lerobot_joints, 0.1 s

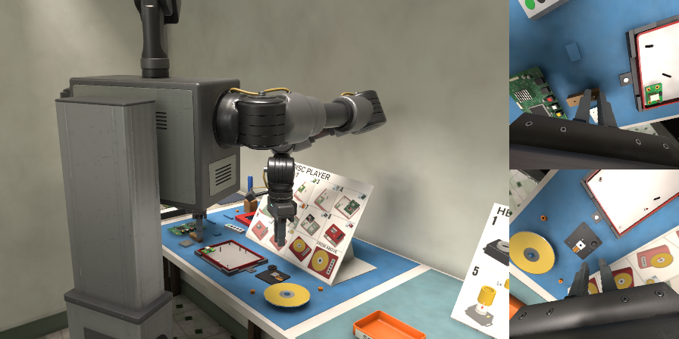R joints 91 25 -119 140 -70 -21 -109, 320 -202 101, 0 0 -100, 76 65 0, 20. L joints 87 12 -126 111 -56 -15 -50, 402 125 28, 0 0 -100, -83 -56 0, 13. Torso joints 797. Base. Camera -797 -669 622, 87 43 -25, 44 -90 1
{"right_j1.pos": 90.5, "right_j2.pos": 24.9, "right_j3.pos": -119.4, "right_j4.pos": 139.7, "right_j5.pos": -69.8, "right_j6.pos": -21.3, "right_j7.pos": -109.5, "right_grip.pos": 18, "left_j1.pos": 87.4, "left_j2.pos": 11.9, "left_j3.pos": -126.0, "left_j4.pos": 111.1, "left_j5.pos": -56.2, "left_j6.pos": -14.6, "left_j7.pos": -50.2, "left_grip.pos": 12, "t1.pos": 796.7, "forward.pos": 0.0, "left.pos": 0.0, "turn_left.pos": 0.0}

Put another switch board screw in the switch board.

{"right_j1.pos": 90.5, "right_j2.pos": 24.9, "right_j3.pos": -119.4, "right_j4.pos": 139.7, "right_j5.pos": -69.8, "right_j6.pos": -21.3, "right_j7.pos": -109.5, "right_grip.pos": 18, "left_j1.pos": 87.5, "left_j2.pos": 11.5, "left_j3.pos": -126.2, "left_j4.pos": 111.1, "left_j5.pos": -56.6, "left_j6.pos": -14.8, "left_j7.pos": -49.7, "left_grip.pos": 0, "t1.pos": 796.7, "forward.pos": 0.0, "left.pos": 0.0, "turn_left.pos": 0.0}
